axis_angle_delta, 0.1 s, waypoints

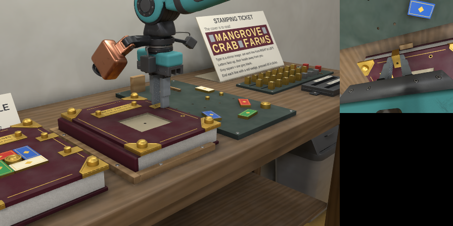R 722 119 46, 0 0 -100, -100 2 0, 22. Base. Camera 78 705 315, 68 -65 -32, -69 -72 -1

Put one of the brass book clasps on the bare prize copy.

position: 0.0 0.1 0.0; rotation: 0.72 0.02 0.70 0.6; gripper: 3.1
base: 0.0 0.0 0.0
